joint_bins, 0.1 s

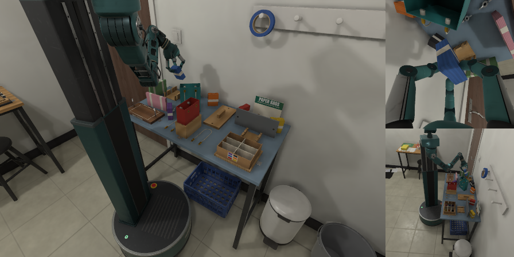R joints -106 36 97 -54 -111 -99, 45 520 268, 8 39 -92, -100 -2 -9, 36, tips 0 -25 150, 26 15 152, -21 12 150. Torso joints 740. Base. Camera 474 -566 680, -23 76 -61, 96 28 -2

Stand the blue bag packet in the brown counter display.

134 128 139 125 128 113 38 128 128 128 128 128 128 128 128 128 128 128 128 128
